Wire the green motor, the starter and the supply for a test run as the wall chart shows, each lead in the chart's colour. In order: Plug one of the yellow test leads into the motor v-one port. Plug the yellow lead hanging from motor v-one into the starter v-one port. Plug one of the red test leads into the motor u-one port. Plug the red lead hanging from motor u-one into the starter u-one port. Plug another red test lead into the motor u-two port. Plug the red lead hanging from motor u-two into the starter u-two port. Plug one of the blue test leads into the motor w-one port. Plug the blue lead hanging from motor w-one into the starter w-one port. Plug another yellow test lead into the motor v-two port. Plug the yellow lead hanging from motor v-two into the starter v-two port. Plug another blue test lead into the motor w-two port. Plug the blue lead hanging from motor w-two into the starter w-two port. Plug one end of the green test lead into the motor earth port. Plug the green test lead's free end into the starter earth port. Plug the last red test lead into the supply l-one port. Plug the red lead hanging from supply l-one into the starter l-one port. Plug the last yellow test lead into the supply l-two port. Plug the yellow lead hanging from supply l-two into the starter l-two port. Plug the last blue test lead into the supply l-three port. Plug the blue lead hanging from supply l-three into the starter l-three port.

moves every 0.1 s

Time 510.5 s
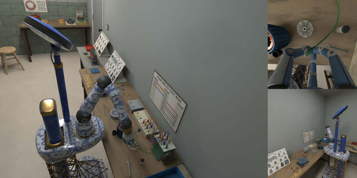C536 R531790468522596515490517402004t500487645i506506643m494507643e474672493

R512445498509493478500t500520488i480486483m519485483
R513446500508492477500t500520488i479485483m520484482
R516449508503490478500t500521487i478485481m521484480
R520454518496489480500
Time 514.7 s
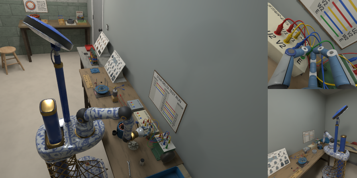C536 R574804515581514558559476423004t500487645i506507643m494507643e513715469

hold
hold
hold
R499501500
R499502501500500499500
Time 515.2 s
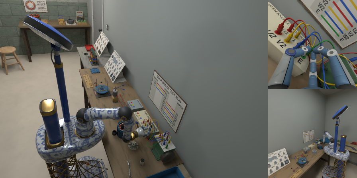C536 R574805515581513558559476423004t500487645i506507643m495507644e513715469

R500503501
hold
R501502500
hold
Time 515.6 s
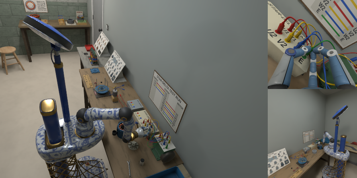C536 R574806515581513558559476423004t500487645i506507643m495507644e514717469

R500502500
R500502500
Ri485488489
Rt500517490i484487487m516487487
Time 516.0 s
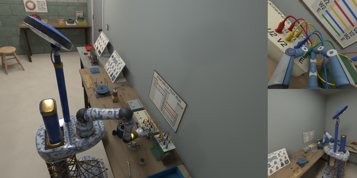C536 R574806515581513558559476423004t500487645i506507644m495507644e514718469

Rt500519489i481486485m518486485
Rt500522487i478484482m521484482
Rt500524485i476483478m523483478
R499501499498500503500t500525484i475482477m525482477
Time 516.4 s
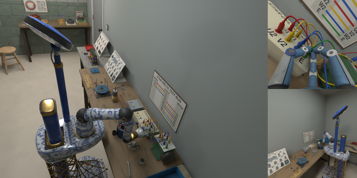C536 R574806515581513558559476423003t500488645i506507644m495507644e514718469

R497502498496500506500m525482476
R496503497495500507500m525481476
R496505497495500507500t500522486i476482479m523482478
R497506497496500506500t500518489i480485484m519484483
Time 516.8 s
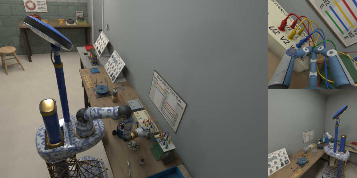C536 R573807515579522557561476424001t500491644i506507644m496507644e512713470

R498505498497500504500t500515492i481486485m517486485
R499505499t500516491i480486484m517485484
Ri478485482m518486485
Rt500517489i476485480m518486484
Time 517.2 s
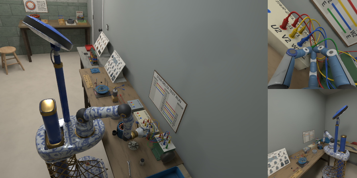C536 R572808514578526556562477425001t500491644i508506645m497505642e512711470

Rt500518489i475484480m519485484
Ri475484479m519486483
R500501500t500512493i482488486m512489490
R500499500498500502500t500501499i496496496m498497499
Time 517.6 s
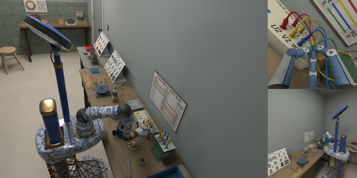C536 R572808514578526556562477425000t500491644i508506645m497505643e512711470

R501497501491500510500t500492502i506502501m488503504
R501495503483499520500t500491503i507503502m488504504
R501494504479499525500t500490503i507503502
R502493504479499526500t500496501i507502501
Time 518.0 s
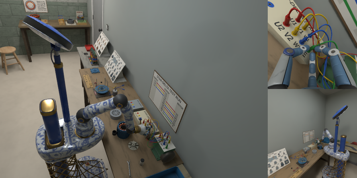C536 R573807515566558548569479430018t500481647i512510646m486508646e504696478

R502494503483499521500i506501501
R502495502488499515500t500501500i507500502
R501497502490499512500i505498501
R500500503490499511500
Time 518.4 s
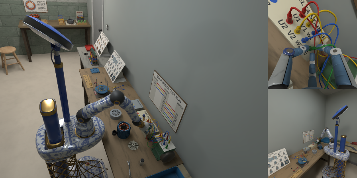C536 R573806515550578536574483434022t500482647i519511647m485509646e498689477

R502499502490499511500i501498500e505521443
R506494501487499514500i499498500
R509490498484499519500i498498500
R505493504482498524500i498499500
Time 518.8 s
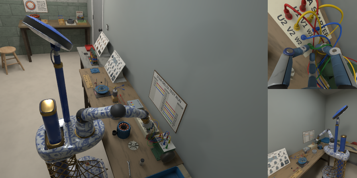C536 R574804515529594520577489438021t500482647i518508647m485509647e501701458

R503495507482498525500i498499500
R500497506487498519500
R499499504494499509500i499500500
Ri500501500
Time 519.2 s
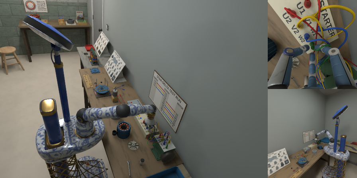C536 R574803516508599506580497440019t500482647i515508647m485509647e509708466

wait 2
Ri501501500
hold
R500500500t500505500i496498500m504498500
hold
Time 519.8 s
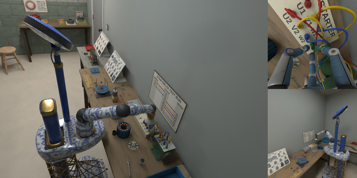C536 R574803516508599506580497440015t500484647i513508647m486508647e509708467

Rt500506500i496497500m504498500
Rt500502499i498499499m502499499
Rt500510495i488493493m512493493
Rt500517490i478487485m521488485
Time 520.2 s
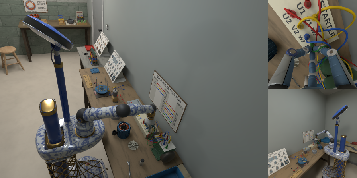C536 R574804516508600506580497440002t500490645i508506645m494504643e509708467

Rt500513493i483489489m516491490
R501498501t500514492i482489487m515492490
R501498502i481488486m515491489
R501501502i481488487
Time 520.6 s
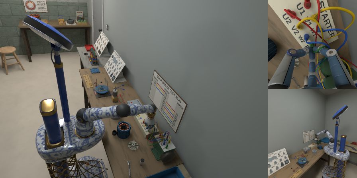C536 R574803516508600506580497440000t500491645i508505645m495503643e510708467

R500505501i482489488m515492490
R500509500t500514492i481488486m516491489
R500512500t500516491i479487484m518490487
R500514501t500518489i477486482m520489485
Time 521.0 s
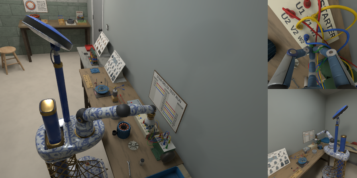C536 R574805516508599506580497440000t500492645i508506645m495503643e510709468

R500514501i476485481m521488484
Rt500518489
hold
hold
R500505500t500515491i477486483m520489485e501505497
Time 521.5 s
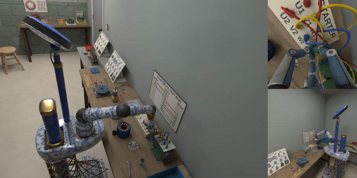C536 R574805516509599506580496440000t500493644i508505645m495503643e510709468

R500499500t500505496i488492491m509495493
R500486499t500492501i504501499m494504501
R499471500500498499500t500485502i511506501m486509503
R496458502499491494500t500485503i513507502m483510505
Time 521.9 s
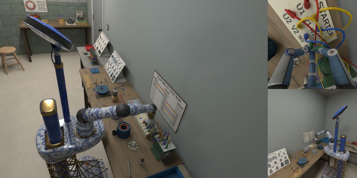C536 R574800516509599506581496441010t500485645i511507645m490505644e508707467

R493456505499483490500t500491502i513506502m489506503e479471492
R491467508497476488500i506503501m496502501e479475490
R491479510496471486500i501500500e481480492
R490488512494469484500t500501500i498499500e482481495
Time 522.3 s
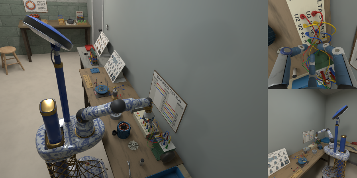C536 R572785519524597507593479470032t500476647i522512646m480511647e500696464

R489491511493469484500
R490493511492470484500
R490494511490471484500
R490495511488471483500e484484507
